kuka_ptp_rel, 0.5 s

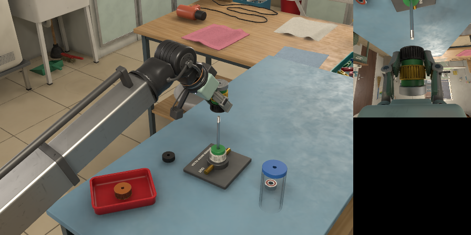R joints 6 108 205 205 0 -69 0, 1014 -109 219, 63 -8 -77, 12 99 0, 44. Torso joints 449. Base. Camera 219 -646 788, 64 55 -54, 63 -77 -4

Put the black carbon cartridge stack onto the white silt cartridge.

PTP_REL {A1 -0.07, A2 -0.14, A3 -0.1, A4 -0.1, A5 -0.05, A6 0.14, A7 0.06}
GRIP(36.0)
